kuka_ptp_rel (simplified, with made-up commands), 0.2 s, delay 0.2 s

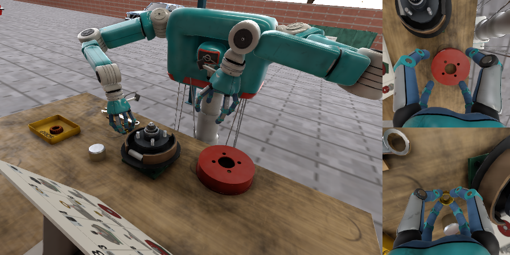R joints 48 59 -65 113 74 -67 33, 392 -212 55, 3 26 -96, 88 46 15, 22, tips 0 -18 122, 18 0 122, 0 18 122, -17 0 122. L joints 72 52 -59 122 -87 86 -58, 362 124 234, -3 -21 -98, -77 -62 16, 88, tips 0 54 123, 48 0 123, 0 -47 123, -48 0 123. Torso joints 491. Base. Camera 872 271 488, -78 -33 -53, -44 89 9

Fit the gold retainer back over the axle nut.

R: PTP_REL {A1 -4.22, A2 3.32, A3 3.78, A4 -0.18, A5 7.89, A6 5.75, A7 -5.39}
R: GRIP(7.6)
L: PTP_REL {A1 -1.12, A2 -2.46, A3 1.32, A4 -1.45, A5 -0.26, A6 -3.71, A7 -0.13}
L: GRIP(59.5)
L: SET_thumb({thumb_x 0.0, thumb_y -5.5, thumb_z -0.1})
L: SET_index({index_x -3.3, index_y 0.0, index_z 0.0})
L: SET_middle({middle_x 0.0, middle_y 3.2, middle_z 0.0})
L: SET_ring({ring_x 3.3, ring_y 0.0, ring_z 0.0})
